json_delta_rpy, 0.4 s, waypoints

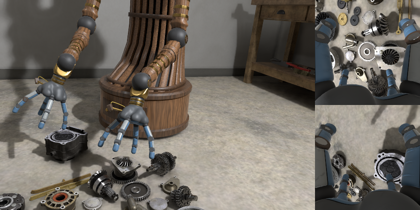R 691 -162 209, 41 -21 -89, -65 61 -44, 195, tips 0 -110 179, 109 0 179, 0 109 179, -109 0 179. L 668 285 175, 49 7 -87, 17 -98 2, 195, tips 0 110 179, 110 0 179, 0 -110 179, -110 0 179. Camera 1484 804 705, -85 -41 -33, -45 89 6

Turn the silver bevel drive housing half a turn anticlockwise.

{"right": {"position": {"x": 0.1, "y": -0.6, "z": -0.9}, "index": {"index_x": -0.1, "index_y": 0.0, "index_z": 0.0}, "ring": {"ring_x": 0.1, "ring_y": 0.0, "ring_z": 0.0}}, "left": {"position": {"x": 41.8, "y": 27.9, "z": -20.0}, "ring": {"ring_x": -0.1, "ring_y": 0.0, "ring_z": 0.0}}}
